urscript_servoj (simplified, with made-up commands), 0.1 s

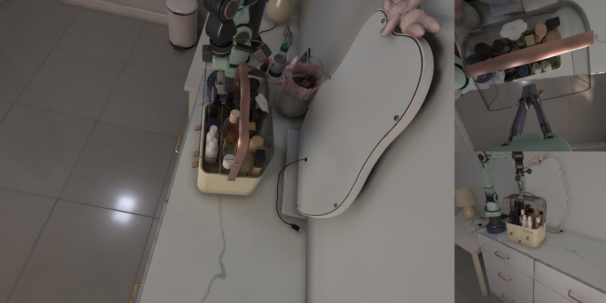R joints 111 17 85 94 59 77 43, 211 -224 1239, 6 8 -99, 80 -60 0, 0. Camera 532 -510 1707, -32 37 -87, 58 81 13
servoj([1.9337, 0.2955, 1.4862, 1.6450, 1.0251, 1.3425, 0.7434])
rq_move(255)

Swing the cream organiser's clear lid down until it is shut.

servoj([1.9527, 0.3436, 1.4810, 1.6566, 1.0096, 1.3128, 0.7354])
